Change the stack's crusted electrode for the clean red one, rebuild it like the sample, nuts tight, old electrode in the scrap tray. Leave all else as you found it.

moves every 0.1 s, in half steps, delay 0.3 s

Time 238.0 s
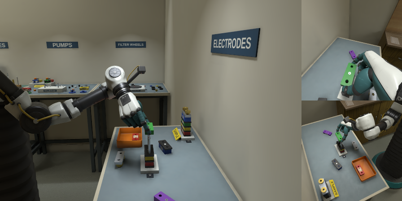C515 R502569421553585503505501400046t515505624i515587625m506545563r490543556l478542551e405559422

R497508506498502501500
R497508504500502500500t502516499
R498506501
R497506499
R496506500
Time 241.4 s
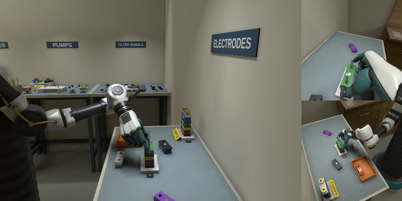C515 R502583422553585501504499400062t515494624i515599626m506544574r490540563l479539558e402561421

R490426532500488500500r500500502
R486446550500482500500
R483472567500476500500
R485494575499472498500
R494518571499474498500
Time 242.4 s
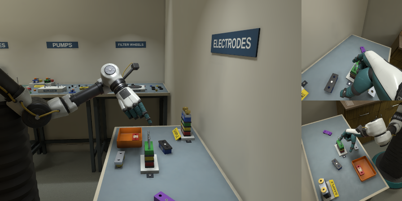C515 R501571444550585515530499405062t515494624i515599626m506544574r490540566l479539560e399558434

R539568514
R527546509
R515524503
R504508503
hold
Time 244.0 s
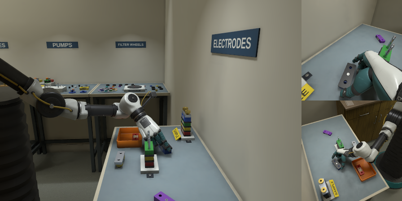C515 R519600450550585517532500405062t515494624i515599626m506544574r490540566l479539560e413548436

Rt500506500i500495500
hold
Rt499506500
Rt499506500i500496500
Rt500502500i500496500
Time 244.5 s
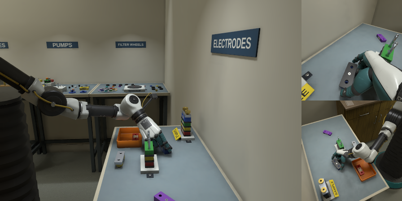C515 R519600450550585517532500405055t516499624i515594626m506544574r490540566l479539560e414548436

Rt500504500i500498500
Rt501509501i501493501m500500499r500500498l500500498
Rt501516501i501487501m500500497r500500497
Rt501516500i501485501l501500497
Rt500516500i500484501m500500497r500500497
Rm500500497r500500497l501501498
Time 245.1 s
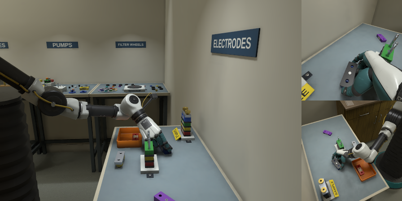C515 R519600450550585517532500405051t515502624i515593625m506544573r490540565l479539559e414548436

Rm500500497r500500497l500500498
R498490501m500500497r500500497l500500498
R498478501
R497454499t501515500m500500497r500501497l500501498
R493426495500502500500
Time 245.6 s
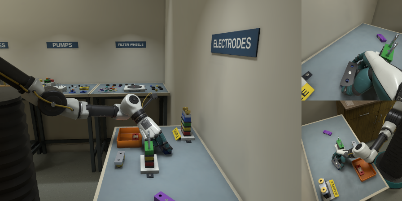C515 R519600450550585517532500405050t515503624i515593626m506544568r490540560l479540555e414548436

R485406483500506500500m500500497l500501498
R475400466500510500500
R463412447498516501500m500501498r499501499l500501498
R454424429497520499500
R450438420500522500500
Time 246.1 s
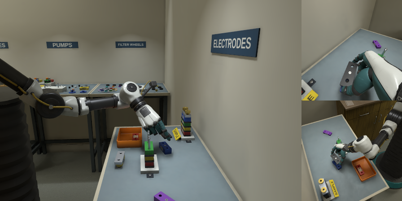C515 R517585448550585516529501404050t515503624i515593626m506544564r490541557l478541552e412550435

R449446419500522500500r500501499
R454460429500520500500
R464482444498516501500
R476504463498512501500
R484522479
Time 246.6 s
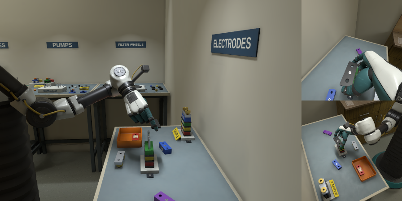C515 R505567427553585507511501401051t515503624i515593626m506545563r490542556l478542551e407557426

R492522493
R496512497
hold
hold
hold
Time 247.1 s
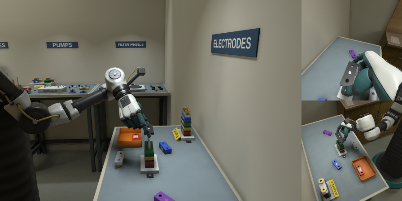C515 R502571422552585503506500400051t515503624i515593626m506545563r490542556l478542551e404560422

R496498502
R497502504500502500500
R497506506
R497508506
R497508504
R498508501501500497500
R498506501
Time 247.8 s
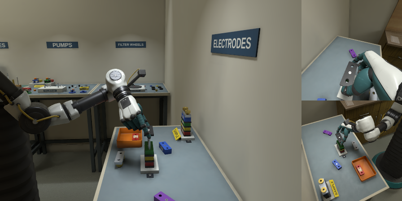C515 R502573422552585503505500400051t515503624i515593626m506545563r490542556l478542551e404560422

R497506499
R496504502
R496504502
hold
hold
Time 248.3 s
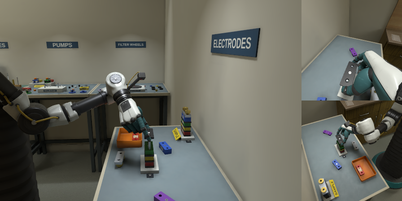C515 R502575423553585503505501400051t515503624i515593626m506545563r490542556l478542551e403560422

hold
hold
R496508502
R496522502
R496534500
R497538499t499515500i501484501r500501500
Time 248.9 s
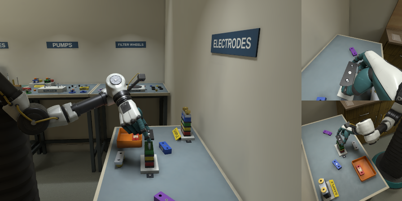C515 R502577423553585503505501400051t515503624i515593626m506545563r490542556l478542551e403561422

R498532501
R498518501
R496506502
hold
hold
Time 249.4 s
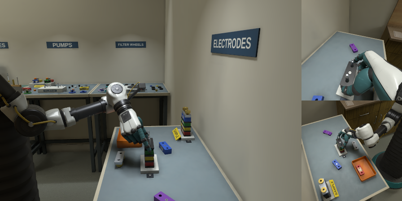C515 R502585423553585503505501400051t514504624i515593626m506545563r490543556l478542551e401562421

hold
Rt500507500i500492501
Rt500499500i500499500
Rt500498500i500502500
Rt500496500i500504500
Rt500492500i500506500m500499503r500499502l500499501
Ri500504500m500499506r500500504l501497503
Rt500496500i500499500r500499504l501498505
Ri500498500m500500506r500497504
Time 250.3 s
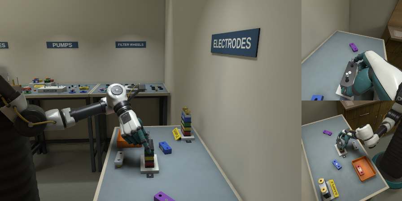C515 R502586423553585503505501400059t515498624i515599626m506545563r490543556l478541551e401562421

R493490499m500500506r500497504l500500502
R486476498r500499504l500500503
R473456500r500501503
R460434501m500500501r500500502l500500503
R458424506500498500500r500500502
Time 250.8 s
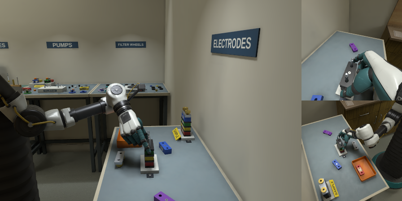C515 R501584422553585503505501400062t515494624i515599625m506544573r490540563l478539556e400562421

R468428517498496501500
R491446530498492501500
R514464545500488500500
R538482559500484500500
R558498572500480500500
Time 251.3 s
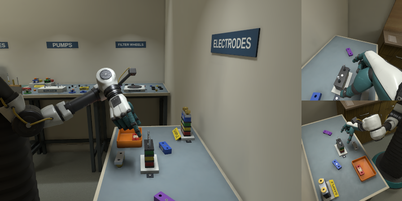C515 R493569424553585504507500400062t515494624i515599625m506544574r490540566l478539559e398563423

R564512575499478498500
R561524570499480498500
R551542559500484500500
R539562545502488499500
R524580528502490499500
